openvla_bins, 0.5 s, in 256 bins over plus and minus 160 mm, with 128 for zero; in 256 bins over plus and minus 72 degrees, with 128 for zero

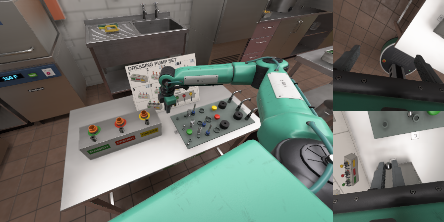R 4 -8 723, 0 66 75, 39 70 -61, 14. L -529 178 342, 0 67 75, 74 -50 45, 110. Base. Head -27 48. Camera 651, 0 -66 -75

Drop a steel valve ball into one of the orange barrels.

49 122 75 128 128 128 24 128 128 128 128 128 128 255 128 128 128 128 128
